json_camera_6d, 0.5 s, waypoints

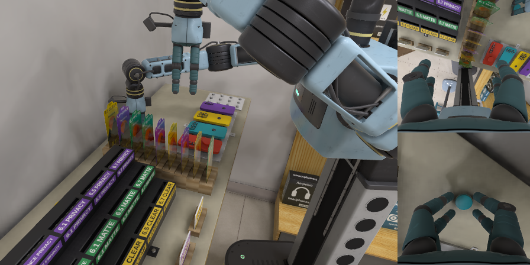R -227 -16 1016, -6 84 53, -24 -53 81, 33, tips 19 -25 131, 19 25 131, -19 25 131, -19 -25 131. L -31 -129 636, -6 85 53, -1 -53 85, 112, tips 19 66 131, 19 -66 131, -19 -66 131, -19 66 131. Base. Camera 568, 7 -84 -53
{"right": {"position": [-0.227, -0.016, 1.016], "rotation": [-0.968, 0.079, -0.238, -0.243, -0.531, 0.812], "gripper": 0.033, "thumb": [0.019, -0.025, 0.131], "index": [0.019, 0.025, 0.131], "middle": [-0.019, 0.025, 0.131], "ring": [-0.019, -0.025, 0.131]}, "left": {"position": [-0.031, -0.129, 0.636], "rotation": [-0.998, -0.050, -0.041, -0.008, -0.532, 0.847], "gripper": 0.112, "thumb": [0.019, 0.066, 0.131], "index": [0.019, -0.066, 0.131], "middle": [-0.019, -0.066, 0.131], "ring": [-0.019, 0.066, 0.131]}, "base": [0.000, 0.000, 0.000]}

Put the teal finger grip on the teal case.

{"right": {"position": [-0.228, -0.007, 1.022], "rotation": [-0.968, 0.079, -0.237, -0.242, -0.531, 0.812], "gripper": 0.014, "thumb": [0.019, -0.013, 0.131], "index": [0.019, 0.017, 0.131], "middle": [-0.019, 0.015, 0.131], "ring": [-0.019, -0.016, 0.131]}, "left": {"position": [-0.031, -0.129, 0.636], "rotation": [-0.998, -0.051, -0.041, -0.008, -0.532, 0.847], "gripper": 0.112, "thumb": [0.019, 0.066, 0.131], "index": [0.019, -0.066, 0.131], "middle": [-0.019, -0.066, 0.131], "ring": [-0.019, 0.066, 0.131]}, "base": [0.000, 0.000, 0.000]}
